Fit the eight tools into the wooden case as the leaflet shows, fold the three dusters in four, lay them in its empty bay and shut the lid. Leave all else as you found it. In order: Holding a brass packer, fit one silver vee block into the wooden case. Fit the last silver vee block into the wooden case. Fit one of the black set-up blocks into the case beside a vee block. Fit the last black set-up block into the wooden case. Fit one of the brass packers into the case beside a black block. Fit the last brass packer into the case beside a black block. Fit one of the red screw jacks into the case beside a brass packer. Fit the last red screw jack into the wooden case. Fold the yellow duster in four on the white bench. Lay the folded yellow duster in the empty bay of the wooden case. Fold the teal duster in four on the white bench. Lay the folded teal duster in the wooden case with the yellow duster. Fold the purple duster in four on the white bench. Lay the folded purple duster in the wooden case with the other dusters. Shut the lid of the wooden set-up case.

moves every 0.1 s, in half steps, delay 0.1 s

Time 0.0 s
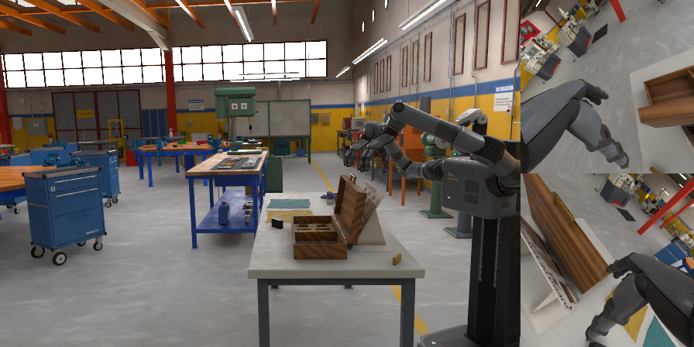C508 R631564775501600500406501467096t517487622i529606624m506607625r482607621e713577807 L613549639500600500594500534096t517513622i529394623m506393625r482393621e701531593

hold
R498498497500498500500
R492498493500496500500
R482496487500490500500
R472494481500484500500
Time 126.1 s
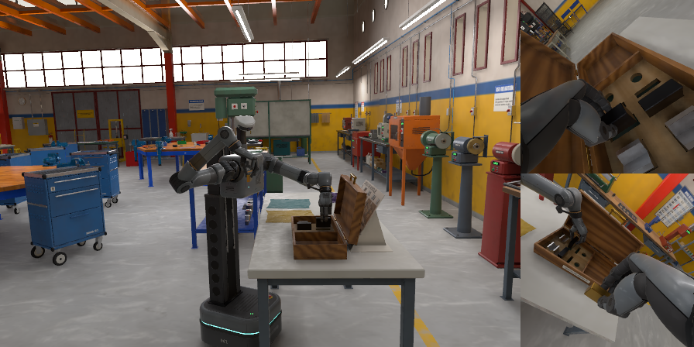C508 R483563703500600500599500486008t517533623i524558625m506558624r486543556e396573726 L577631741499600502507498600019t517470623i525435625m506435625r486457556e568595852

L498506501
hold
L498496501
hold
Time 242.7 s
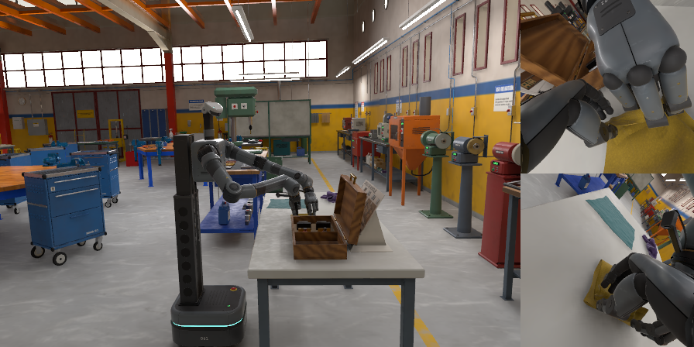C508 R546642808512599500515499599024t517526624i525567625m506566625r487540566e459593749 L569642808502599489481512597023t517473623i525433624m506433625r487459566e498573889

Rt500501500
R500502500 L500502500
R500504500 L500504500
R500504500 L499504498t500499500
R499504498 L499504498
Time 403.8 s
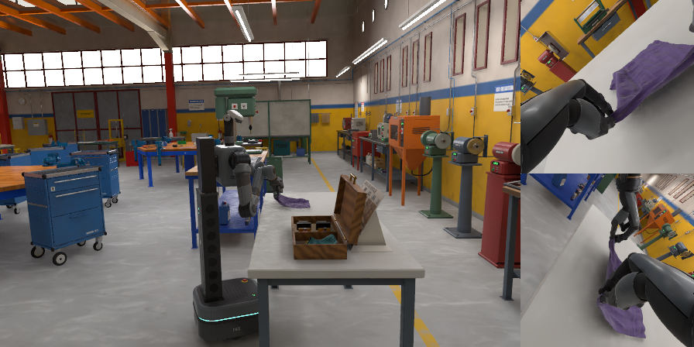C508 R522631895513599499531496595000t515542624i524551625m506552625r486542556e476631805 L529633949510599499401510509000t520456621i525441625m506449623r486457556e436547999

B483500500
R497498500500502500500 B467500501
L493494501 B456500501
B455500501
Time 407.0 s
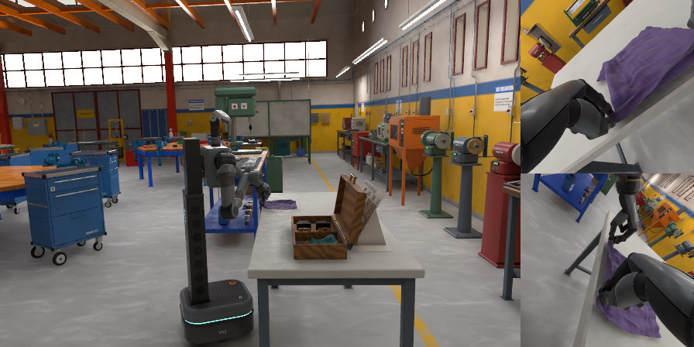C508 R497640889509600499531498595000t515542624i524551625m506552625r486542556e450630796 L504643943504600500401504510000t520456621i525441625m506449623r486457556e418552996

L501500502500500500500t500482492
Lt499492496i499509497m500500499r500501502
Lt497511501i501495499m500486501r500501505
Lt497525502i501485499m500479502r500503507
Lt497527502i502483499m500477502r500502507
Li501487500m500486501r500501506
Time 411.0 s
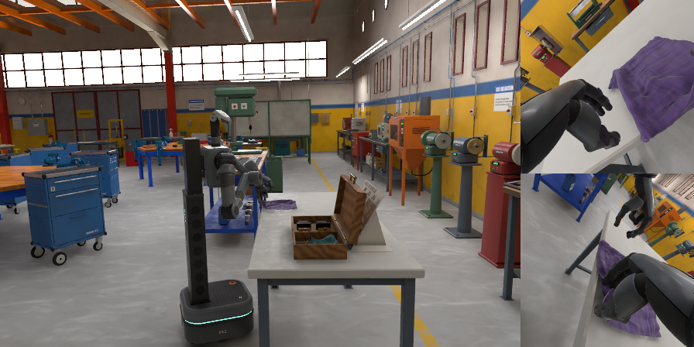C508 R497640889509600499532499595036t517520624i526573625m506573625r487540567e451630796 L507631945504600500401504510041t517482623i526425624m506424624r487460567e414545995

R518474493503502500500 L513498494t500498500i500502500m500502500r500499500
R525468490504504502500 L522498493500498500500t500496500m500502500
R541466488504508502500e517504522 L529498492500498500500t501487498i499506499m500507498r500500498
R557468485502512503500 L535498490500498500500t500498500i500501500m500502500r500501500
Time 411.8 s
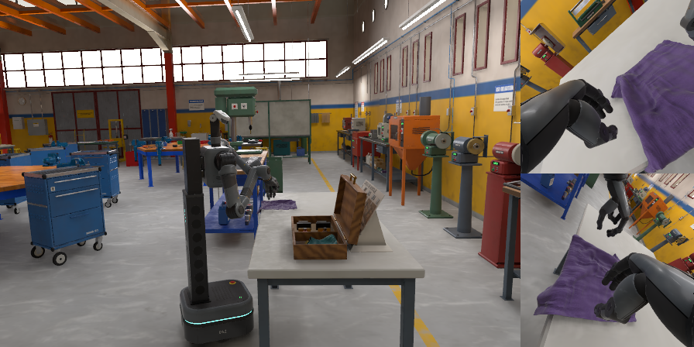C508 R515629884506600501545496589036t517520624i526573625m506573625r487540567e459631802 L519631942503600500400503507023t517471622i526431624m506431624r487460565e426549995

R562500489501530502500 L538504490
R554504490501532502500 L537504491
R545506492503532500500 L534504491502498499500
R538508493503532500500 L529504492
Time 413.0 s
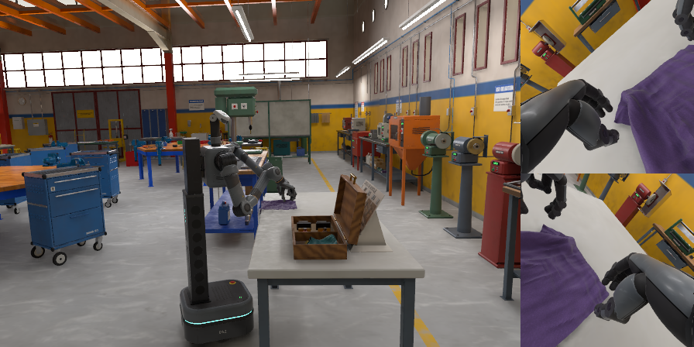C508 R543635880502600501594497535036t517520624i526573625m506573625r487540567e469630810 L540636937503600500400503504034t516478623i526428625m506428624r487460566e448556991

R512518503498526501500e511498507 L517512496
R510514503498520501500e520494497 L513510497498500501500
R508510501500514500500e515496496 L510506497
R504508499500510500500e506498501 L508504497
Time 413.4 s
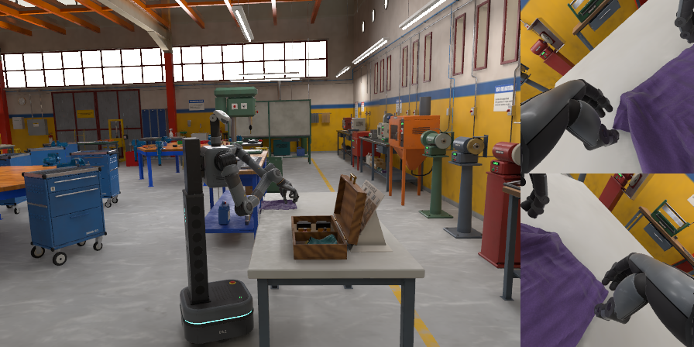C508 R545638880502600500598498519036t517520624i526573625m506573625r487540567e471629811 L543638936502600500400502503034t516478623i526428625m506428624r487460566e451558989

hold
R500500500
hold
hold
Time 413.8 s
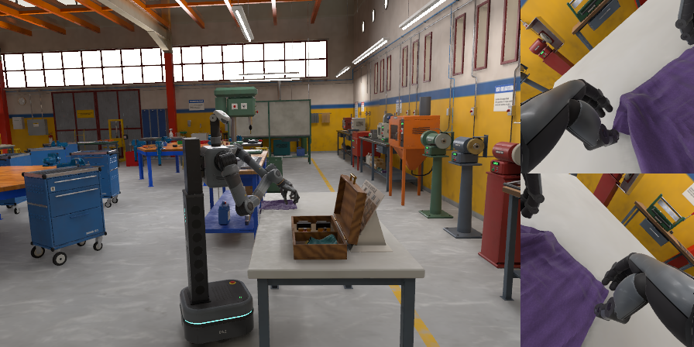C508 R546639880502600500599498515036t517520624i526573625m506573625r487540567e472629811 L544639935502600500400502503034t516478623i526428625m506428624r487460566e452558989

R502504499500502500500 L500504497t501500500m500501500
R503508500500504500500 L502508496
R502514503500508500500 L502516496
R502518503500510500500 L502520493
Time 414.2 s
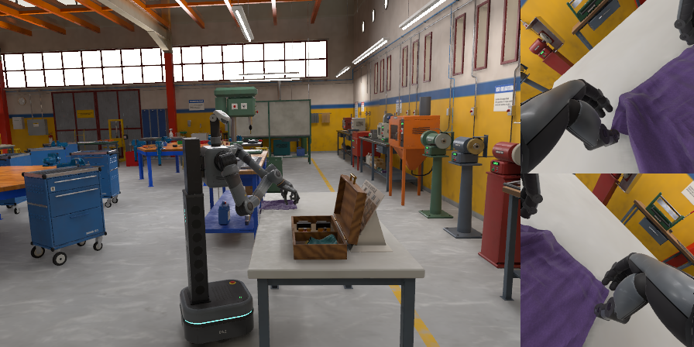C508 R546641880502600500599498511036t517520624i526573625m506573625r487540567e471629812 L545640935502600500400502503034t517478623i526428625m506429624r487460566e453559989

R504520502500510500500 L502522493
R503518500500508500500 L502518496
R501514502 L500514497
R500512500 L500512497
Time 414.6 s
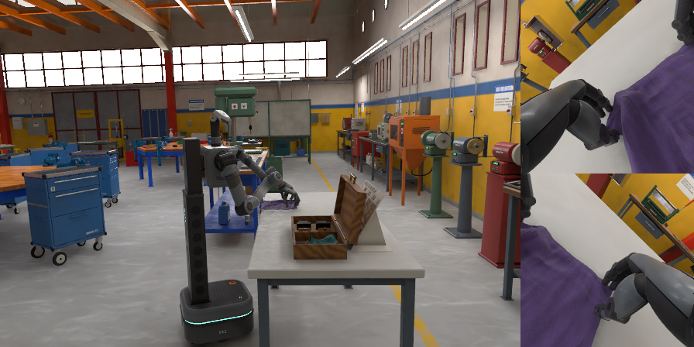C508 R547645881502600499600498506036t517520624i526573625m506573625r487540567e471629813 L545644934502600500400502503034t517478623i526428625m506429624r487460566e454562988

R500510500 L500510500
R500510500 L500510500
R500508500 L500508500
R499506498
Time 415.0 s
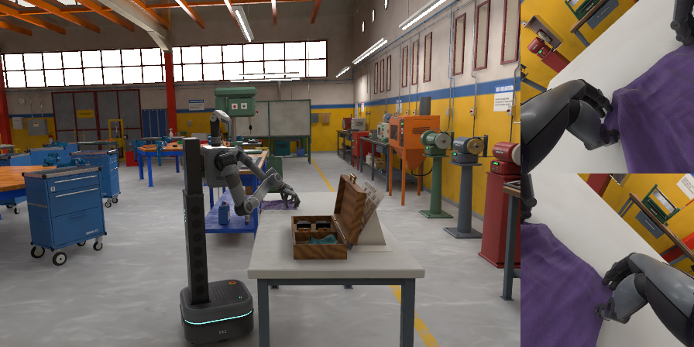C508 R547647881502600499600498506036t517520624i526573625m506573625r487540567e470630812 L545647934502600500400502503034t517478623i526428625m506429624r487460566e454563988

hold
R500500500
L500500500
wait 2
R500502500
hold
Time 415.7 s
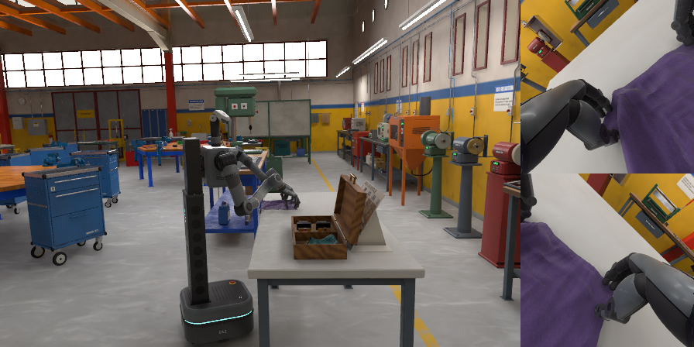C508 R547647881502600499600498506036t517520624i526573625m506573625r487540567e470630812 L545647934502600500400502503034t517478623i526428625m506429624r487460566e454564987

hold
hold
R500502500 L500502500
R500504500 L500504500
hold
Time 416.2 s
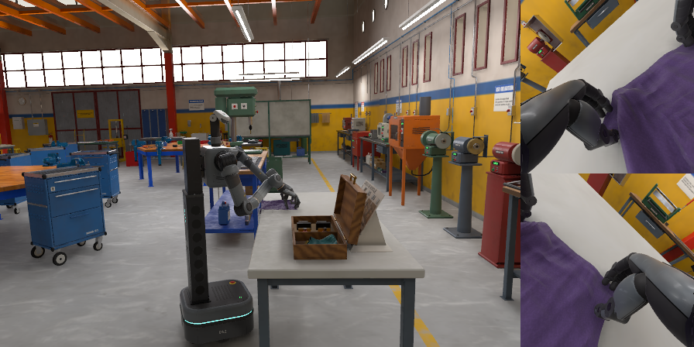C508 R547648881502600500600498506036t517520624i526573625m506573625r487540567e470630812 L545647934502600500400502503034t517478623i526428625m506429624r487460566e454564987

hold
Rt500501500
Li500501499
Rt499501500
L500502500t499499500
hold
Lt500497500m500501500
L500502500t501492499i500503500m500504499r500500498
Lt501488498i500505500m500506499r500500497
Rt500500499
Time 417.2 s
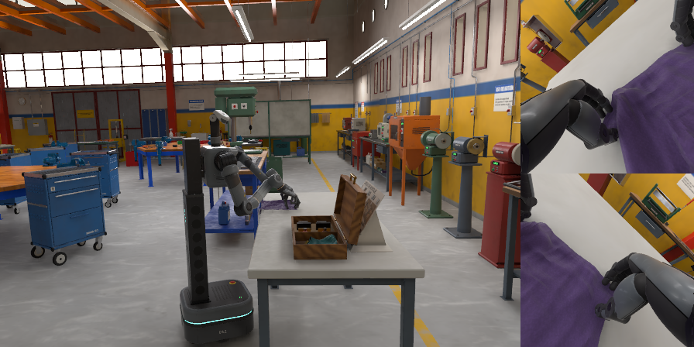C508 R547648881502600500600498506036t516521624i526573625m506573625r487540567e470630812 L545647934502600500400502503027t517474623i526430624m506431624r487460565e454564987

Li500503500m500504500r500500497
Lt500499500r500500497
Lt499502501m500501500
R499502498t500499501
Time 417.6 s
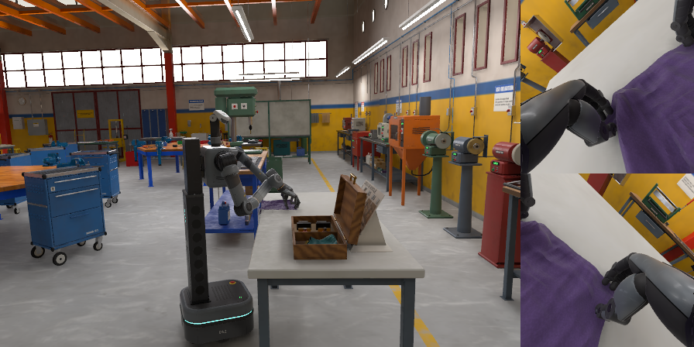C508 R547648881502600500600498506036t517520623i526573625m506573624r487540567e470630812 L545647934502600500400502503016t517468622i525434624m506436624r487460561e454564987

Rt501507499i500496499m500496499r500500499 Lt499505501i500498500m500497500r500500501
R497502500t502517497i499491498m500491498r500500497 Lt500506501m500496501r500500504
R497502500t502525493i499487497m500487496 Lt500507501i500497501m500496501r500500506
R497500500t502521494i499489498m500489497r500500497 Lt500504501i500500501m500499501
R497500500t499490503i500505502m500503502r500500502 Lr500500502
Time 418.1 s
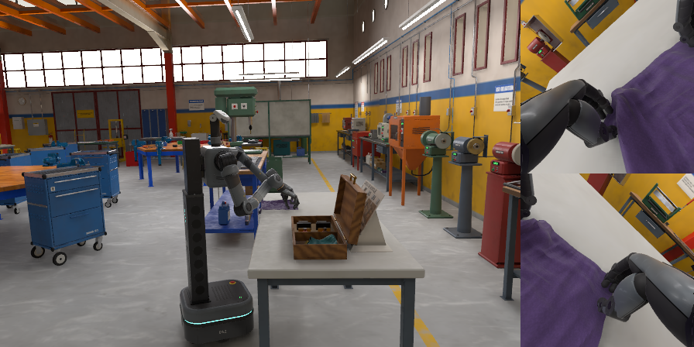C508 R546648881502600499600498506006t518539619i525562622m506563622r487540564e469630812 L545647934502600500400502503024t517473623i525432624m506432624r487460566e454564987

R496500501t498484505i501507502m500506503 Lt500499500i500503500m500503500
R496500501t499492504i500502501m500501502r500500502 Lt500492499i500504499m500504499r500500499
R497500500t499498502i500498501m500498501r500500501 Lt501482495i499508498m500508497r500500497
R496502498t500506499i500497499m500497499 Lt503474491i499512496m500511495
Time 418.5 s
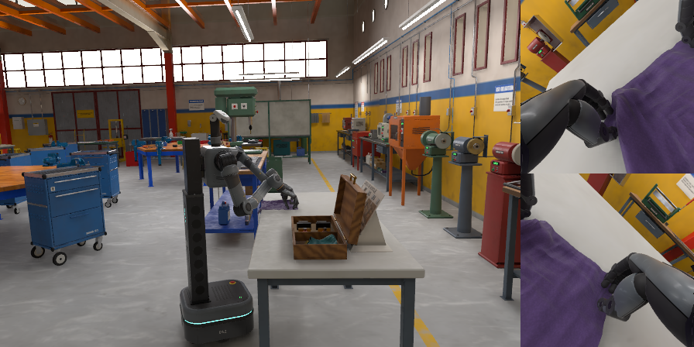C508 R546648881502600500600498506019t517530622i525566624m506566624r487540566e469630812 L545647934502600500400502503021t517472623i525434625m506434624r487460567e454564987

R496502498t501516495i499492498m500493497r500500497 Lm500510496r500500497
R497502500t502524491i499488496m500488495 Li499507498r500500497
R496500501m500490497 Lt501490496i499507498m500505499r500500497
Rt499487505i500506502m500505503r500500502 Lt501489496i499508498r500500497
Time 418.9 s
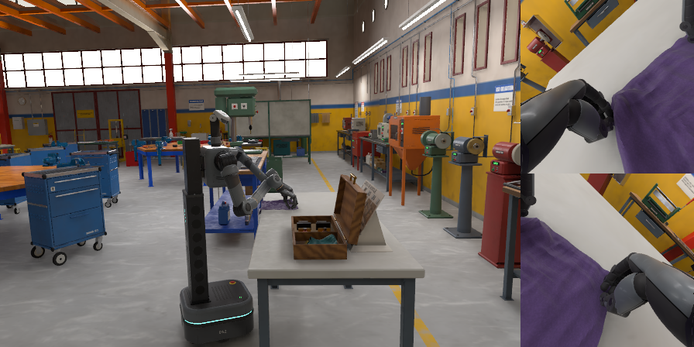C508 R545648880502600499600498506000t518547618i524557622m506555621r487540563e468630811 L545648934502600500400502503000t518456619i525441623m506443621r487460562e454564987

R496500501t499489505i500502502m500502504r500500503 Lt502488496i499509498m500506499r500500497
R494500499t499492505i500501502m500501503r500500503 Li499509497m500506498
Rt500500502i500498501m500497501 Lt502487495i499510497m500507498r500499498
Rt500502501i500496500m500496500 Lt502486494i499511496m500507497r500499498
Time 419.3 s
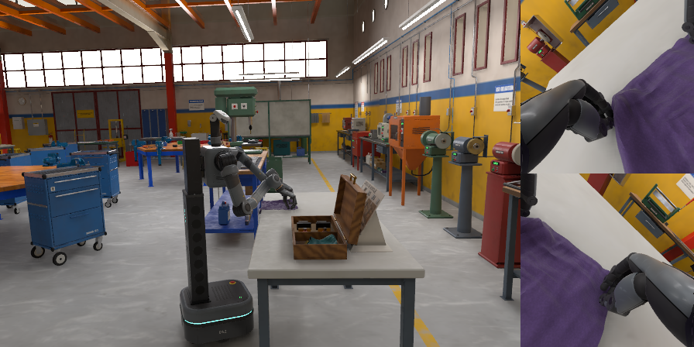C508 R544648881502600500600498506003t517539623i525560625m506557624r487540566e467630811 L545647934502600500400502503000t518455620i524442623m506444622r487460559e454564987

Rt500504500i500495500m500495500 Lm500507497
Rt500504500i500495500m500495500 Lt502487495m500507497r500499499
Rt500504500i500495500m500495500
Rt500504500i499494500m500495500 Lt502487494i499509497m500507497r500499499
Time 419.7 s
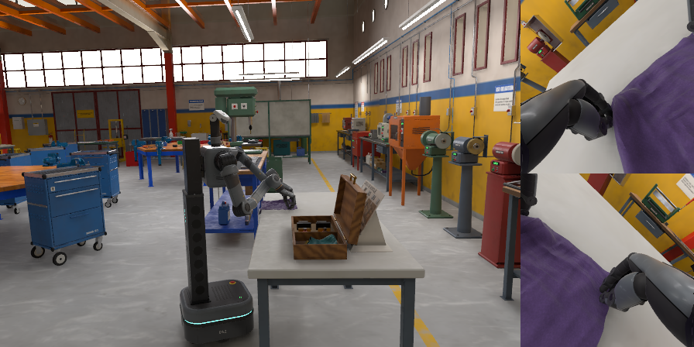C508 R544648880502600500600498506000t517542624i524555625m506552625r487540566e467630811 L545647934502600500400502503000t518453619i524445623m506445622r487459557e454564987

Rt500505500i499494499 Lt502487494i499510497m500508497r500499499
R500502500t500505499i500495499m500498499 L500500500m500508496
R500496500t502516494i499491496m500493496r500500498 L501494502m500508496
R499488498502498499500t503526489i499485494m500488493r500500497 L502486503t502486493i499511496m500509496
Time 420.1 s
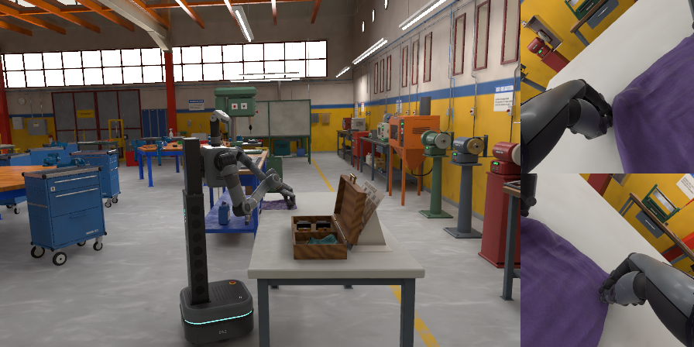C508 R544648881502600500600498506000t516542625i524553626m506549625r487540566e467630811 L545647934502600500400502503000t517453620i524444624m506446623r486457556e454564987

R499478498t504529487i499484493m500486492 L502476503500500497500
R497470500500496497500r500500497 L501470504
R496464501r500500497 L502466506500502497500e494476505
R497466500500496497500t501500500i500498500m500502501r500500497 L502466506e495472504
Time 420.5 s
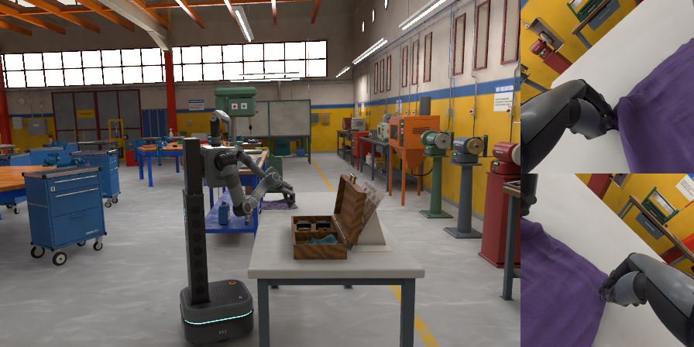C508 R543644880503600500600497508000t516545624i524552625m506547624r487540563e468630811 L545643934503600500400503503000t517453620i524445624m506447623r486457556e453562988

R498480501t500498499i500499499m500504500r500501499 L501480504t503485493i499511495
R500492500m500503500r500500502
Rt500500499r500500504 L500500500
Rr500499504
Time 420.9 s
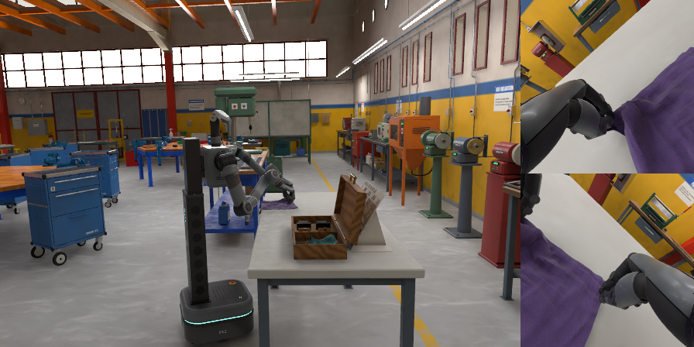C508 R543639880504600501599496509000t516541624i524551625m506550624r487541561e469630812 L546638935504600500400504504000t517453620i524445624m506447623r486457556e452558989

Rt501505499i500501500 L500500500
Rt501503499i500503500m500501500r500500501
R500500500t501494500i501511502m500510501r500500501
R503502500t501482500i502521502m500519501r500500501
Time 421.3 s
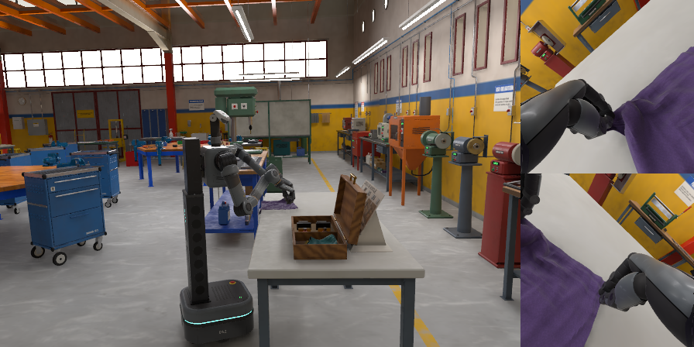C508 R543639880504600501599496509000t516539624i524551625m506553625r487540565e469630812 L546638935504600500400504504000t517453620i524445624m506447623r486457556e452558989

R505502503t501478500i502524501m500523500r500500501
R508502504500500503500i502519499m500517499
R508504504t500491499i501511498
R507504502
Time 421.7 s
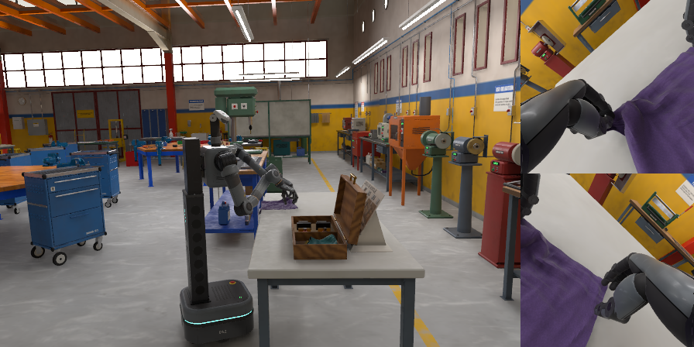C508 R544639881503600500599497509039t517519624i526574626m506575624r487540566e470630812 L546639935504600500400504504000t517453620i524445624m506447623r486457556e452558989

R507504502
R507504502
R507504505500500503500e513496497
R505506503e518494493
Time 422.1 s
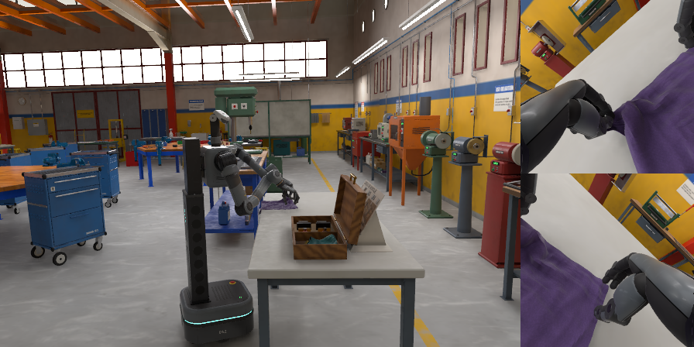C508 R546641882503600501600497509043t517517623i526577625m506577624r487540566e471629813 L546639935504600500400504504000t517453620i524445624m506447623r486457556e452558989

R507508502
R504512502
R503516500
R500520500
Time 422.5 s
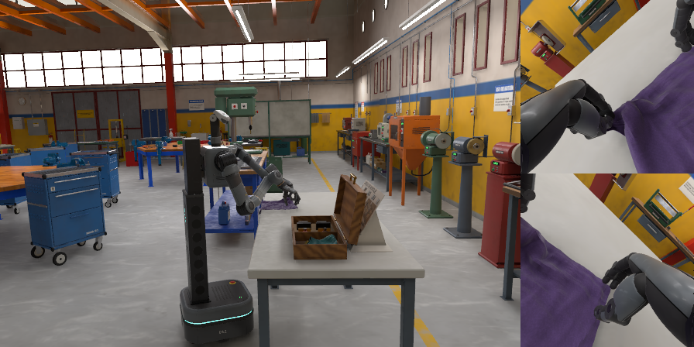C508 R547643882502600500600498509043t517517623i526577625m506577624r487540566e473629812 L546639935504600500400504504000t517453620i524445624m506447623r486457556e452558989

R500520500
R500516500
R500514500
R500512500
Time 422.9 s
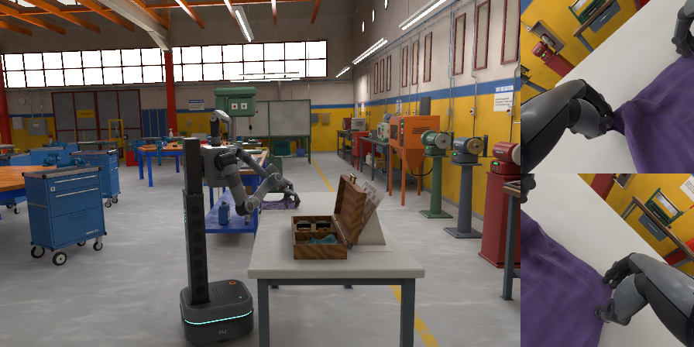C508 R547647882502600500600498509043t517517623i526577625m506577624r487540566e472629812 L546639935504600500400504504000t517453620i524445624m506447623r486457556e452558989

R500508500
R500504500
hold
hold
R500502500
R500504500
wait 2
